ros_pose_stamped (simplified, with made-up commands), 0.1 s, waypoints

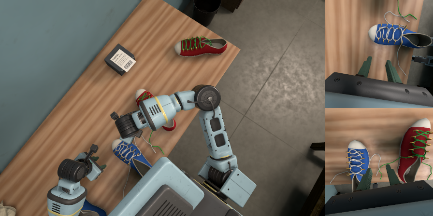R 490 -176 164, -2 0 -100, 19 -98 -1, 40. L 529 24 165, -12 -18 -98, -99 12 10, 40. Base. Camera 350 -181 1175, 10 -16 -98, -80 -60 1
right_pose: {position: {x: 0.4905, y: -0.1759, z: 0.1640}, orientation: {x: -0.995, y: -0.094, z: 0.012, w: 0.002}}
right_gripper: {position: 0.0400}
left_pose: {position: {x: 0.5289, y: 0.0239, z: 0.1648}, orientation: {x: 0.662, y: -0.741, z: 0.024, w: 0.105}}
left_gripper: {position: 0.0400}
base: {forward: 0.0000, left: 0.0000, turn_left: 0.000}

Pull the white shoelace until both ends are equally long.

right_pose: {position: {x: 0.4905, y: -0.1758, z: 0.1636}, orientation: {x: -0.996, y: -0.093, z: 0.017, w: 0.002}}
right_gripper: {position: 0.0000}
left_pose: {position: {x: 0.5275, y: 0.0241, z: 0.1638}, orientation: {x: 0.662, y: -0.741, z: 0.021, w: 0.108}}
left_gripper: {position: 0.0260}
base: {forward: -0.0001, left: 0.0001, turn_left: 0.000}
